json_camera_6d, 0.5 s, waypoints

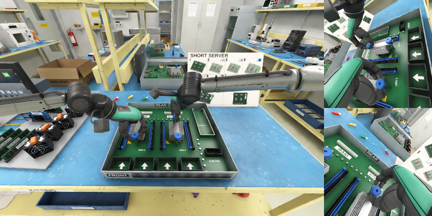R 59 35 528, 0 79 61, -7 -61 79, 28, tips 14 25 124, 23 68 125, 6 68 124, -10 43 56, -22 42 51. L -99 96 446, 1 79 62, -83 35 -44, 30, tips 16 -24 124, 25 -69 125, 6 -69 125, -10 -41 58, -22 -41 53. Base. Camera 435, 0 -79 -61
{"right": {"position": [0.059, 0.035, 0.528], "rotation": [-0.997, 0.047, -0.055, -0.072, -0.608, 0.791], "gripper": 0.028, "thumb": [0.014, 0.025, 0.124], "index": [0.023, 0.068, 0.125], "middle": [0.006, 0.068, 0.124], "ring": [-0.010, 0.043, 0.056], "little": [-0.022, 0.042, 0.051]}, "left": {"position": [-0.099, 0.096, 0.446], "rotation": [0.564, 0.504, -0.655, -0.826, 0.355, -0.438], "gripper": 0.030, "thumb": [0.016, -0.024, 0.124], "index": [0.025, -0.069, 0.125], "middle": [0.006, -0.069, 0.125], "ring": [-0.010, -0.041, 0.058], "little": [-0.022, -0.041, 0.053]}, "base": [0.000, 0.000, 0.000]}

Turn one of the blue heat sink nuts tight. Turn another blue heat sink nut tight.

{"right": {"position": [0.056, 0.033, 0.528], "rotation": [-0.624, 0.475, -0.621, -0.781, -0.374, 0.499], "gripper": 0.030, "thumb": [0.014, 0.024, 0.124], "index": [0.023, 0.068, 0.125], "middle": [0.006, 0.069, 0.125], "ring": [-0.010, 0.040, 0.065], "little": [-0.021, 0.040, 0.059]}, "left": {"position": [-0.100, 0.098, 0.446], "rotation": [0.988, 0.087, -0.129, -0.155, 0.600, -0.785], "gripper": 0.031, "thumb": [0.016, -0.023, 0.124], "index": [0.024, -0.069, 0.125], "middle": [0.006, -0.070, 0.125], "ring": [-0.010, -0.041, 0.065], "little": [-0.022, -0.039, 0.058]}, "base": [0.000, 0.000, 0.000]}
